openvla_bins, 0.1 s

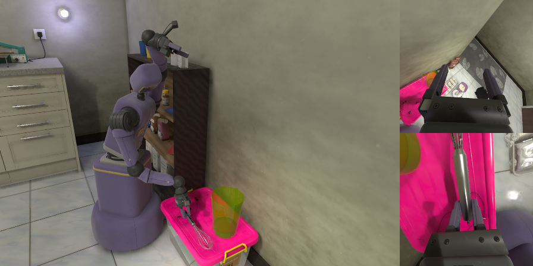R -70 420 1329, 21 96 16, -88 26 -40, 20. L -73 -333 1056, 83 45 -33, -33 -7 -94, 68. Camera 1219, 3 -92 -39

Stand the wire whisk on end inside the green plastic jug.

132 117 121 141 135 123 37 128 128 128 128 128 128 255
